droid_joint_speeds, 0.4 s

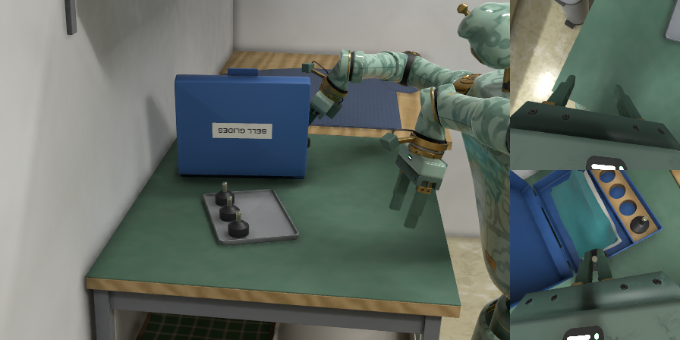R joints 97 82 -64 131 100 -110 -74, 525 -398 107, 51 -23 -83, -41 -91 0, 10. L joints 152 47 -107 139 133 -95 120, 426 170 134, 25 2 -97, 7 -100 0, 70. Torso joints 130. Base. Camera 853 1474 747, -10 -92 -37, -99 11 2

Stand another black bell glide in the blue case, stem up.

[-0.20, 0.10, 0.05, -0.78, -0.17, 0.88, -1.47, 1.00, 0.00, 0.00, 0.00, 0.00, 0.00, 0.00, 0.00, 0.36, 0.000, 0.000, 0.000, 0.000]
